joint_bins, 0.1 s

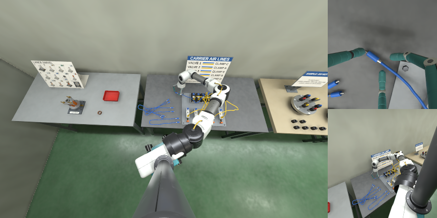R joints 68 69 -92 76 -91 64 -32, 506 -472 28, 3 3 -100, -77 -63 -5, 51, tips 0 -47 200, 21 12 199, -21 12 199. Torso joints 500. Base. Head -28 69. Camera 25 -38 1139, 32 -16 -93, -46 -89 0

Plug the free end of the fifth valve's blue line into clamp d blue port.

127 128 128 128 128 127 131 74 128 128 128 128 128 128 128 128 128 128 128 128 128 128 128
